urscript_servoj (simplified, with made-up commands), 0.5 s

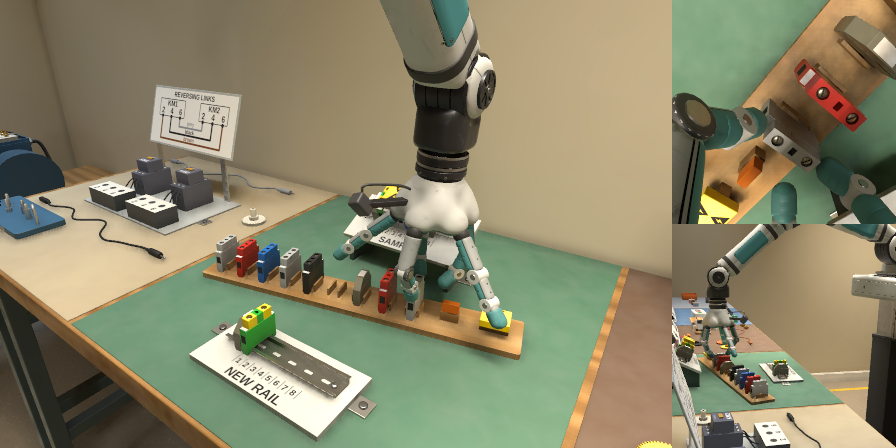R joints 23 63 70 4 48 -1, 669 -238 909, 1 5 -100, 91 -42 -1, 45, tips 0 -31 146, 113 -37 129, 18 25 146, -18 24 146, -111 -36 131. Torso joints 812. Camera 144 -244 1220, 89 21 -41, 23 -97 -1
servoj([0.3936, 1.0915, 1.2259, 0.0716, 0.8359, -0.0116])
rq_move(182)
set_thumb([0.000, -0.031, 0.146])
set_index([0.113, -0.037, 0.129])
set_middle([0.018, 0.025, 0.146])
set_ring([-0.018, 0.024, 0.146])
set_little([-0.111, -0.036, 0.131])
set_torso([0.812])

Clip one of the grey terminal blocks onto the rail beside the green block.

rq_move(198)
set_thumb([0.000, -0.026, 0.146])
set_index([0.109, -0.036, 0.133])
set_middle([0.015, 0.021, 0.145])
set_ring([-0.015, 0.021, 0.145])
set_little([-0.110, -0.036, 0.132])
